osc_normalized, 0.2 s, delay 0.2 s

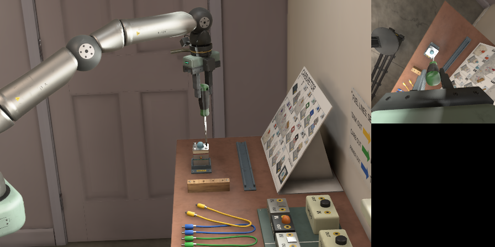R 739 -71 261, 1 0 -100, 100 8 1, 33. Base. Camera -308 -1557 845, 51 78 -35, 82 -56 -5

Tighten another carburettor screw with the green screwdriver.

[-0.006, -0.003, -0.005, -0.007, 0.000, 0.714, 0.51, 0.000, 0.000, 0.000]
